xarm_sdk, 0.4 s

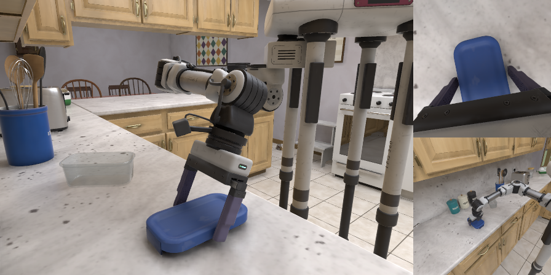R 375 587 22, 31 29 -91, 71 -71 1, 110. Camera 299 982 266, 15 -96 -25, -99 -15 -1
arm.set_servo_cartesian([375.4, 586.9, 22.0, 179.3, -25.0, 45.3])
arm.set_gripper_position(850)

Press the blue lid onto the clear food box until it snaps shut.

arm.set_servo_cartesian([375.3, 586.9, 22.2, 179.3, -25.0, 45.3])
arm.set_gripper_position(726)
